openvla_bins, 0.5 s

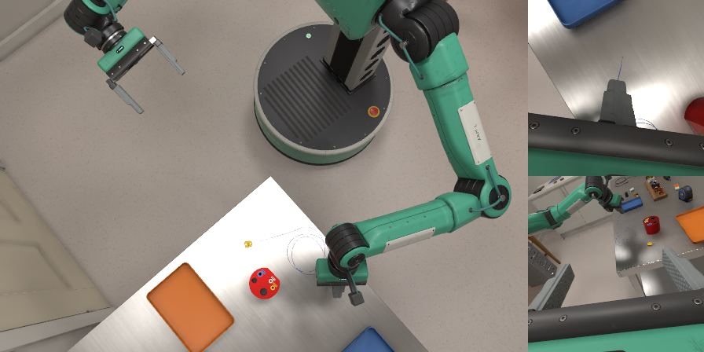R -223 -184 1022, 67 72 16, -74 67 6, 110. L 176 279 1159, 2 65 76, -100 2 1, 0. Camera 2121, 0 -20 -98

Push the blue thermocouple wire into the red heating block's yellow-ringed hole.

128 128 126 126 129 128 255 105 127 107 196 118 106 0
